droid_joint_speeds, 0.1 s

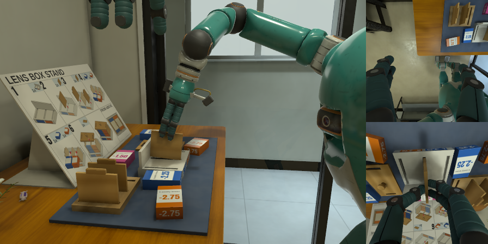R joints 140 52 -99 110 89 -66 -6, 530 -27 853, 32 8 -94, -9 99 5, 0, tips 0 -10 145, 12 7 146, -12 7 146. L joints 164 90 -98 91 -61 115 -52, 454 340 1102, 0 0 -100, 0 -100 0, 126, tips 0 75 145, 12 -74 147, -12 -74 147. Torso joints 329. Base. Camera 334 663 1070, 21 -94 -25, -98 -22 -1

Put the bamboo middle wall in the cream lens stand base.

[-0.09, -0.04, 0.02, -0.17, 0.17, -0.01, -0.19, 1.00, 0.000, 0.000, 0.000, 0.000, 0.000, 0.000, 0.000, 0.000, 0.000, 0.00, 0.00, 0.00, 0.00, 0.00, 0.00, 0.00, 0.00, 0.000, 0.000, 0.000, 0.000, 0.000, 0.000, 0.000, 0.000, 0.000, 0.000, 0.000, 0.000, 0.00]
